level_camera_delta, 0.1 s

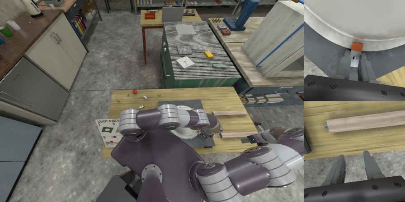R 688 787 113, 0 100 0, 99 0 11, 42. L 413 875 180, 0 100 1, 68 0 73, 21. Base. Head 34 60. Camera 941, 0 87 50, 100 0 0

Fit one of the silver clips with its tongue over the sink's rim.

R500500500500500500500 L500505500500500500479 B500500500 E500500
